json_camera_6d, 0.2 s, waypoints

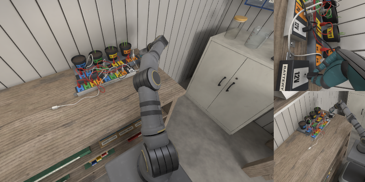R 52 -230 858, 14 26 96, -94 -26 20, 1, tips 10 28 104, 14 46 106, 5 38 53. Base. Head -30 49. Camera 570, 0 -66 -75
{"arm": {"position": [0.052, -0.230, 0.858], "rotation": [-0.305, 0.930, -0.206, -0.943, -0.263, 0.204], "gripper": 0.001, "thumb": [0.010, 0.028, 0.104], "index": [0.014, 0.046, 0.106], "middle": [0.005, 0.038, 0.053]}, "base": [0.000, 0.000, 0.000], "head": [-0.532, 0.849]}

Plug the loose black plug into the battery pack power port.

{"arm": {"position": [0.053, -0.235, 0.853], "rotation": [-0.304, 0.930, -0.206, -0.943, -0.263, 0.204], "gripper": 0.000, "thumb": [0.014, 0.047, 0.098], "index": [0.017, 0.026, 0.097], "middle": [0.005, 0.038, 0.053]}, "base": [0.000, 0.000, 0.000], "head": [-0.531, 0.849]}
